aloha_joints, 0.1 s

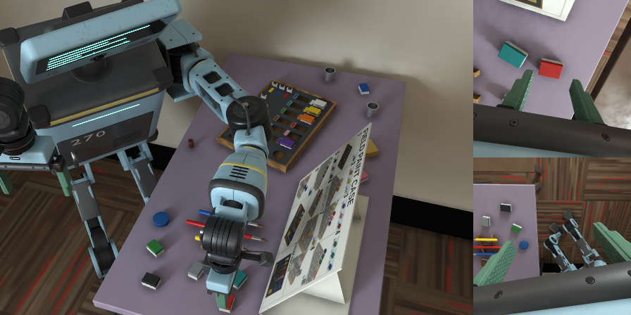R joints 155 44 -84 107 -56 109 -78, 404 -201 325, 0 0 -100, -52 -85 0, 110. L joints 126 9 -101 54 -80 86 -90, 646 82 65, 0 0 -100, 72 -69 0, 53. Torso joints 355. Base. Camera 1156 -157 1060, -62 33 -71, 47 88 -1
[2.202, 0.152, -1.755, 0.934, -1.393, 1.494, -1.568, 0.48, 2.708, 0.766, -1.472, 1.873, -0.976, 1.906, -1.361, 1.00, 0.355, 0.000, 0.000, 0.000]

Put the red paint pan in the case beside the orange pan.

[2.159, 0.160, -1.773, 0.960, -1.423, 1.449, -1.549, 0.48, 2.708, 0.767, -1.471, 1.874, -0.975, 1.906, -1.360, 1.00, 0.355, 0.000, 0.000, 0.000]
